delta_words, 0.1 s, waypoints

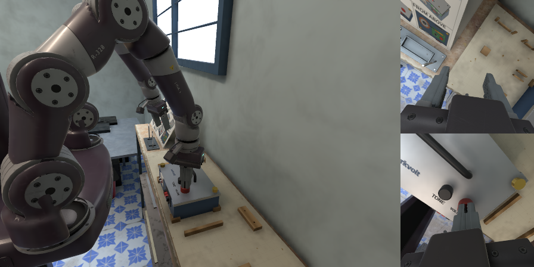R -26 378 518, 0 100 0, 97 0 -26, 3. L -164 327 890, 22 95 23, 72 0 -69, 60. Base. Camera 1336, 2 38 93, 100 -5 0

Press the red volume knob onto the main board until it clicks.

R left 3 up 10 near 2 tipaway 0 open 3 L right 0 B500500500
